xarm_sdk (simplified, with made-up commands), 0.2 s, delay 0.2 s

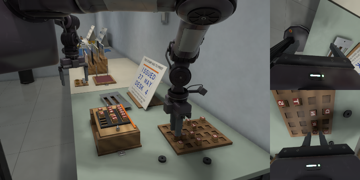R 429 -303 814, 0 0 -100, -46 -89 0, 28. L 330 256 891, 0 0 -100, 99 -13 0, 110. Base. Camera -87 -661 1203, 63 69 -36, 74 -67 -1
right.set_servo_cartesian([429.4, -302.9, 813.6, -179.9, -0.2, -27.3])
right.set_gripper_position(214)
left.set_servo_cartesian([330.1, 255.7, 891.3, -180.0, 0.0, 82.5])
left.set_gripper_position(850)
base.move(0.0, 0.0, 0.0)

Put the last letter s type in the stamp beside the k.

right.set_servo_cartesian([428.7, -301.2, 792.8, -179.9, -0.1, -27.3])
left.set_servo_cartesian([330.1, 255.7, 891.2, -180.0, 0.0, 82.5])
base.move(-0.1, 0.0, 0.0)
